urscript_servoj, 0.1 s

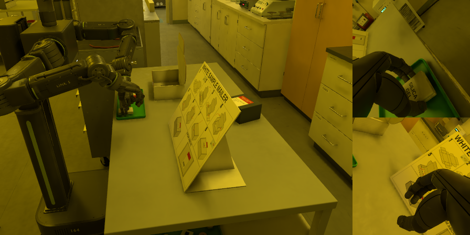R joints 107 110 -97 122 99 -60 -14, 381 -420 156, 8 3 -100, 90 42 9, 28, tips 12 19 104, 20 60 105, 5 59 105, -8 34 56, -18 33 50. L joints 91 0 -108 103 71 -37 26, 336 -190 23, 0 0 -100, -5 100 0, 39, tips 13 -14 104, 20 -66 105, 5 -66 105, -8 -34 49, -18 -33 44. Torso joints 695. Base. Camera 404 -1365 621, 12 86 -49, 99 -15 -2
servoj([1.8732, 1.9208, -1.6916, 2.1318, 1.7284, -1.0452, -0.2460]) # right
rq_move(165) # right
set_thumb([0.012, 0.019, 0.104]) # right
set_index([0.020, 0.060, 0.105]) # right
set_middle([0.005, 0.059, 0.105]) # right
set_ring([-0.008, 0.034, 0.056]) # right
set_little([-0.018, 0.033, 0.050]) # right
servoj([1.5930, 0.0062, -1.8915, 1.8036, 1.2326, -0.6468, 0.4537]) # left
rq_move(131) # left
set_thumb([0.013, -0.014, 0.104]) # left
set_index([0.020, -0.066, 0.105]) # left
set_middle([0.005, -0.066, 0.105]) # left
set_ring([-0.008, -0.034, 0.049]) # left
set_little([-0.018, -0.033, 0.044]) # left
set_torso([0.695])
set_base([0.000, 0.000, 0.0000])

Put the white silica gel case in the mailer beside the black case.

servoj([1.8700, 1.9212, -1.6871, 2.1330, 1.7296, -1.0455, -0.2454]) # right
rq_move(164) # right
set_ring([-0.008, 0.034, 0.055]) # right
set_little([-0.018, 0.033, 0.049]) # right
servoj([1.7048, 0.0347, -1.8177, 1.8577, 1.3462, -0.6921, 0.4559]) # left
rq_move(178) # left
set_thumb([0.014, -0.035, 0.100]) # left
set_index([0.019, -0.054, 0.103]) # left
set_middle([0.005, -0.057, 0.103]) # left
set_little([-0.018, -0.034, 0.043]) # left
